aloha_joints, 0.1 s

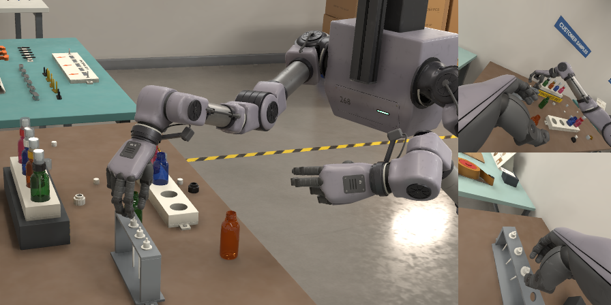R joints 70 -18 39 -3 -72 -5, 759 -49 149, 0 1 -100, 94 34 0, 30, tips 15 24 124, 22 69 125, 5 69 125, -11 40 66, -27 38 59. L joints 25 42 115 100 -71 45, 501 203 251, -26 -90 -34, -96 27 0, 62, tips 15 -9 125, 24 -85 125, 5 -86 125, -11 -40 66, -27 -37 60. Torso joints 388. Base. Camera 1552 1077 787, -64 -69 -35, -74 67 5
[0.442, 0.733, 2.011, 1.751, -1.242, 0.779, 0.64, 0.015, -0.009, 0.125, 0.024, -0.085, 0.125, 0.005, -0.086, 0.125, -0.011, -0.040, 0.066, -0.027, -0.037, 0.060, 1.216, -0.308, 0.678, -0.046, -1.263, -0.096, 0.31, 0.015, 0.024, 0.124, 0.022, 0.069, 0.125, 0.005, 0.069, 0.125, -0.011, 0.040, 0.066, -0.027, 0.038, 0.059, 0.388, 0.000, 0.000, 0.000]

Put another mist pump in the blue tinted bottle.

[0.442, 0.733, 2.011, 1.751, -1.242, 0.779, 0.64, 0.015, -0.009, 0.125, 0.024, -0.085, 0.125, 0.005, -0.085, 0.125, -0.011, -0.040, 0.066, -0.027, -0.037, 0.059, 1.210, -0.307, 0.663, -0.046, -1.243, -0.097, 0.31, 0.015, 0.024, 0.124, 0.022, 0.069, 0.124, 0.005, 0.070, 0.125, -0.011, 0.040, 0.066, -0.027, 0.038, 0.059, 0.388, 0.000, 0.000, 0.000]
